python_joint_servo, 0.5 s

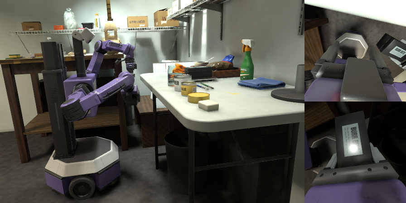R joints 120 97 80 136 104 81 -58, 364 -205 633, 18 68 -71, 97 -25 0, 74. L joints 159 10 56 96 6 -97 87, 380 0 724, 0 0 -100, 0 -100 0, 94. Torso joints 279. Camera 258 -1555 952, 16 96 -24, 98 -18 -4
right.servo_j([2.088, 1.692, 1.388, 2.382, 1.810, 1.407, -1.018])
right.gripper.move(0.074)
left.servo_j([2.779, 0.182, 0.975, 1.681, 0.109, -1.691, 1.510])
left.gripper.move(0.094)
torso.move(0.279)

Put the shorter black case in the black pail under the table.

right.servo_j([2.098, 1.693, 1.368, 2.385, 1.806, 1.400, -1.017])
right.gripper.move(0.068)
left.servo_j([2.777, 0.185, 0.972, 1.692, 0.100, -1.678, 1.505])
torso.move(0.226)
